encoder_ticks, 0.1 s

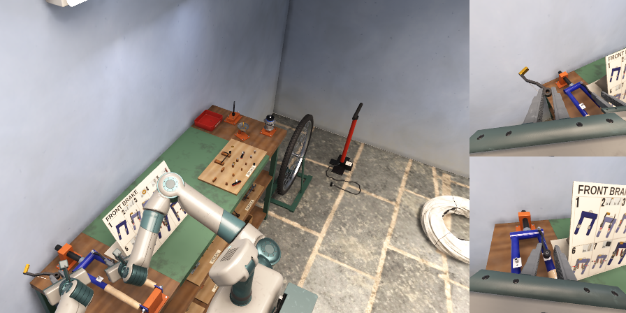R joints 110 6 -114 117 -122 99 133, 635 -32 137, 76 -31 -57, -37 -93 1, 32. L joints 130 52 -114 125 -113 52 66, 656 191 304, 76 -28 -59, -35 -94 0, 20. Torso joints 646. Base. Camera -173 645 1568, 31 -69 -66, -89 -45 6
3305,2114,753,3376,659,3179,3566,32,3532,2642,756,3476,760,2643,2798,20,646,0,0,2048

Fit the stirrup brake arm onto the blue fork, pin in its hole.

3371,2136,786,3424,707,3173,3549,32,3490,2609,746,3468,818,2563,2692,15,646,0,0,2048
